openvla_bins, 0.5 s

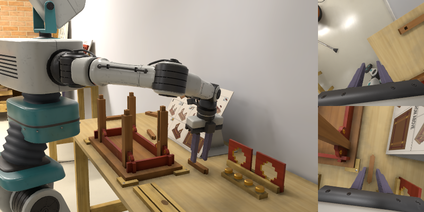R 148 191 1179, -9 92 37, 89 -9 44, 38. L -519 -41 1645, -1 97 23, 100 0 7, 43. Base. Camera 494, 1 -97 -22

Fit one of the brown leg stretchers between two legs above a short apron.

127 146 135 128 128 128 75 128 128 128 128 128 128 85 128 128 128
